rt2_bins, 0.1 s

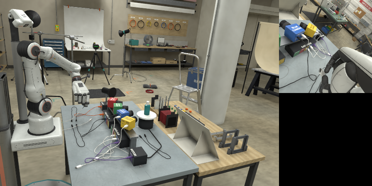R 351 106 219, -1 0 -100, 24 -97 0, 2, tips 24 50 154, 26 81 156, 9 64 89, -14 61 79, -31 60 72. Base. Camera 141 -1392 836, 38 87 -31, 92 -38 8

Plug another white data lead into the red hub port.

0 130 122 120 128 128 125 255 128 128 128 128 128 128 128 128 128 128 128 128 128 128 128 128 128 128
